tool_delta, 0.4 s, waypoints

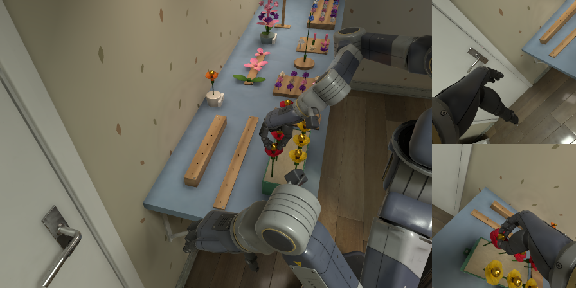R 128 671 697, -5 100 -2, -95 -4 32, 12, tips 15 34 124, 24 62 125, 6 61 125, -10 42 56, -22 41 51. L -18 569 314, 0 100 0, 84 0 -54, 96, tips 15 12 123, 21 -106 124, 4 -106 125, -13 -107 122, -28 -104 102. Base. Camera 872, -4 69 73, 100 6 0

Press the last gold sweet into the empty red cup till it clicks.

R499499499506494500488t500514495i499493498m500493498r500501499l500500500 L500500500500500500500
